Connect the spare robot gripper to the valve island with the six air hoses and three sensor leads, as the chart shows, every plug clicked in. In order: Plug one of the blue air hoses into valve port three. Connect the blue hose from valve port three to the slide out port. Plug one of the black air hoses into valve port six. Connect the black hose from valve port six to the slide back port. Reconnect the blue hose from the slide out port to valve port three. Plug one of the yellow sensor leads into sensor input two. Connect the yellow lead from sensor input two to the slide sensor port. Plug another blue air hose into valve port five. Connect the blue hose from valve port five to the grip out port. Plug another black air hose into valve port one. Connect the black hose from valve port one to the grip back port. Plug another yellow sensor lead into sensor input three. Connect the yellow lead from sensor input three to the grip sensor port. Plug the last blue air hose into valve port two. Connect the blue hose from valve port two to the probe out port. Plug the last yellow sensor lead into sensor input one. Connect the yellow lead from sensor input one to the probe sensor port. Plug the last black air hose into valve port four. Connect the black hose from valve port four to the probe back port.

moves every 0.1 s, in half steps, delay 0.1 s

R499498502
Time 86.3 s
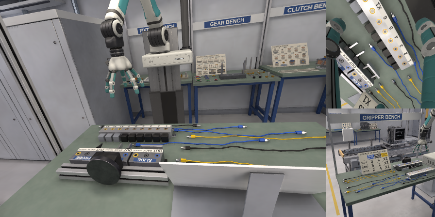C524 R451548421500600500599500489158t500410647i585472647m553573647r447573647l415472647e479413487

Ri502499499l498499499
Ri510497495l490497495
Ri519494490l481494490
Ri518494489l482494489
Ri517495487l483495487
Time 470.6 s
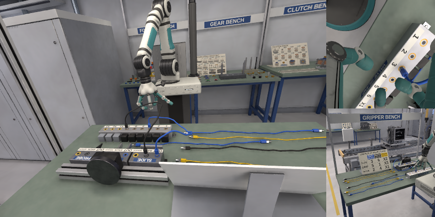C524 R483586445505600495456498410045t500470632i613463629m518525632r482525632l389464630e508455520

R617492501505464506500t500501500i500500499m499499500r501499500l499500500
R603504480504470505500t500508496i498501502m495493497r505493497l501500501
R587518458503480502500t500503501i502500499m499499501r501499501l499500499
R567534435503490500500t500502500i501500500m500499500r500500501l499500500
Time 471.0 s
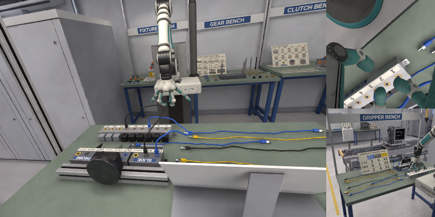C524 R508586442499600499480499402032t500476630i611464631m514520631r486519630l389464631e508455517

R553546417t500503499i496501503m499498499r501498499l503501503
R544552405t500499501i500500499m501501501r499501501l499500499
R541552403500502497500t500502500i499500500m498498500r502498500l501500501
R536548412t500499502i504499497m500501502r500501502l497499498
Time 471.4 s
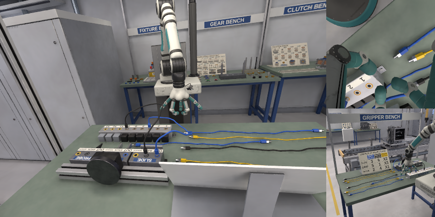C524 R518595425499600500482500402033t500476631i610464631m515520631r485520631l389464631e512460493

R531540426498502499500t500501500i502499499m499499500r501499500l499500499
R521528446t500499501m500500501r500500501l499500499
R511518466498502499500l499499499
R505508484l496499496
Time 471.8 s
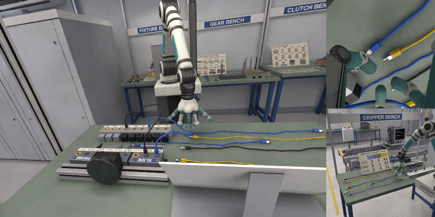C524 R524603411499600501481501402032t500476632i613463629m514520632r486520633l390464632e514466479

Rl497499497
hold
hold
hold
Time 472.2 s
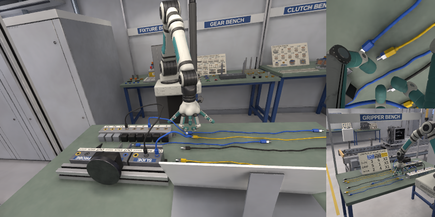C524 R525604409500600500480500402032t500476632i612463630m514520633r486520633l388464630e515467479

hold
R496498502
hold
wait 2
R520516497500514500500
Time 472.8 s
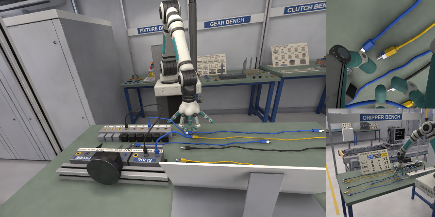C524 R525604409500600500479500402032t500476632i612463630m514520633r486520633l388464630e514467479

R536536495500524500500
R531550496500520500500
R516552499498510499500
R504548501498504499500
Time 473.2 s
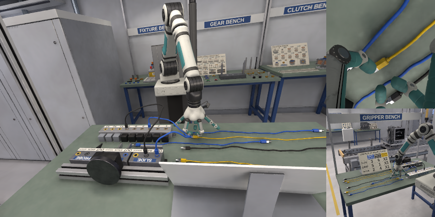C524 R531613408500600500467500406032t500476632i612463630m514520633r486520633l388464630e518472471

R499538502
R499526502
R498514503
R499506502
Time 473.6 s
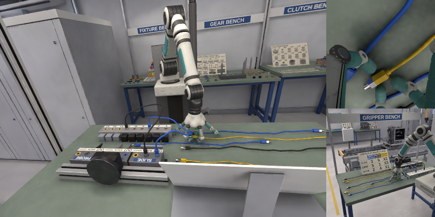C524 R531620408500600500467500406033t500476632i612463630m514520633r486520633l388464630e519475467

hold
hold
Rt500501501m499498500r501498500l499499499
Rt500505500m497496500r503496500
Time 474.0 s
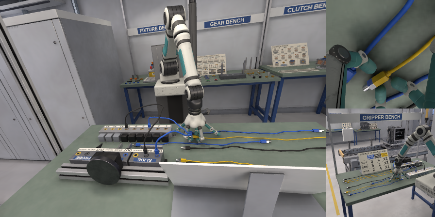C524 R531620408500600500467500406032t500476633i612463630m514519633r486519633l388464630e519475467

Rt500505500m497496500r503496500
Rt500505500m497496500r503496500l499500499
Rt500504500m497496500r503495500
Rt500504500m497496500r503496500
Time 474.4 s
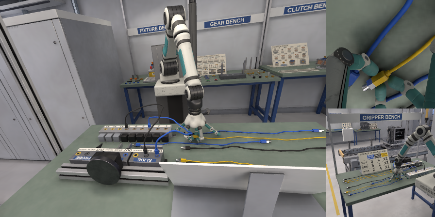C524 R531620408500600500467500406020t500482633i612463630m511515633r490514633l388464630e519475467

Rt500505500m497496500r503495500
Rt500499500m497495500r500500499
Rt500504497m498497497r502497497l499500499
Rt500507495i497501503m496495495r504494495l502501502
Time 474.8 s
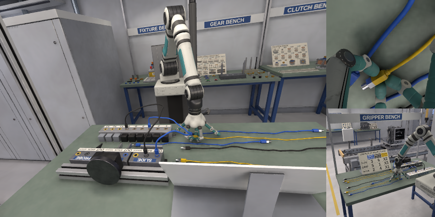C524 R531620408500600500467500406016t500482633i612463630m508512634r491513633l389464631e519475467

Rt500510494i494502506m495493494r506492495l505502504
Ri493503506l507502505
Ri493502506l506502505
Ri494502505r504493495l506502505
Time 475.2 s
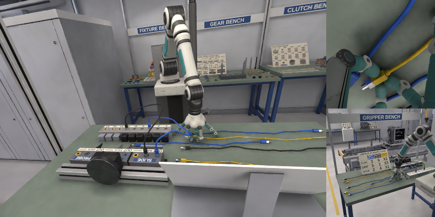C524 R531620408500600500467500406013t500484633i607465635m507511632r493512633l394466635e519475467

Ri494502505l506502505
R499500502
R499496502
R498488503
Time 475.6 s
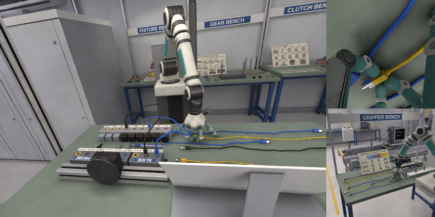C524 R531619408500600500467500406013t500484633i604466637m507511632r493511633l396466637e519475468

R495472504498498496500i495502503l504501503
R492456507498494493500
R491442516497490488500
R491436526494486481500i495501503
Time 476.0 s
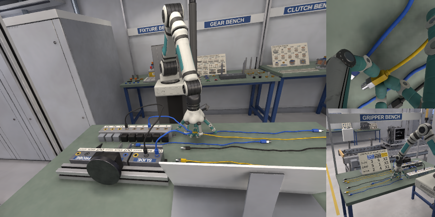C524 R530611410505600499471501404013t500484633i599468640m507511632r493511633l400467640e516470474

R491444536494484478500i494502504
R486458545495484476500
R473478549496488482500
R459492547497492488500
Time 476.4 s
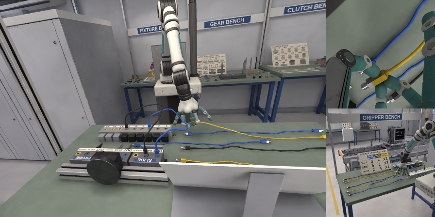C524 R527602418521598496481500402013t500484633i593470644m507511632r493511633l400467640e510463486

R447506537
R441514525500498497500
R452522517
R467526510
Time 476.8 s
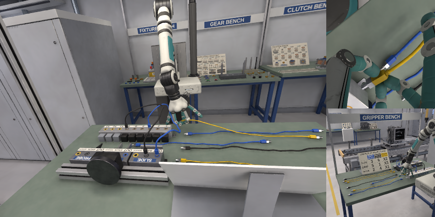C524 R517605424524597496483500401013t500484633i593470644m507511632r493511633l400467640e506462487

R482522507
R492516504
hold
hold
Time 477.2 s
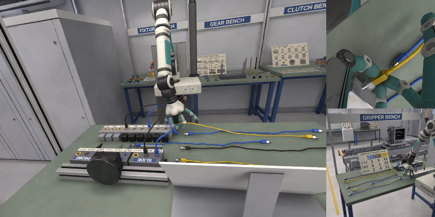C524 R514609425524597496483500401013t500484633i593470644m507511632r493511633l400467640e505464484

hold
R498498503
R498500503t500510493i501500499m496493494r505492494
R494506505t500512492m495491493r506491493
R490512507t500512491i500500499r506491492
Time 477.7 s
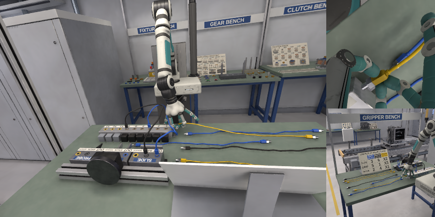C524 R514610425523597496483500401013t500484633i593470644m507511632r493511632l400467640e504464484

R482510507i498500501
R476504505t500512491i497501501
R480498503
R490494500
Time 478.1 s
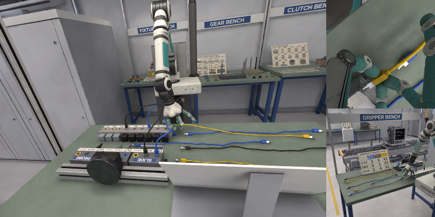C524 R511611426524597496483500401011t500485633i590471645m508511632r494511632l400467640e503465483

R491490498
R491488498
R491486498
R490486500
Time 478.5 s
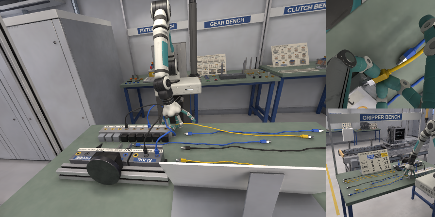C524 R510609425524597496483500401011t500485633i590471645m507511632r495511632l400467640e503464484

R490490500
R493494500
hold
hold
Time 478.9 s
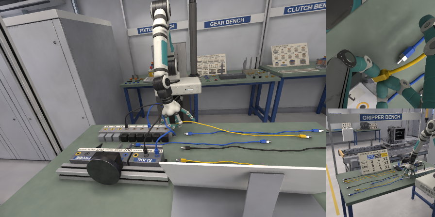C524 R509609425524597496483500401011t500484633i590471645m507511632r495511632l400467640e503464484

hold
R492492504
R490488507
R488488509t500512490i499500501r503490493
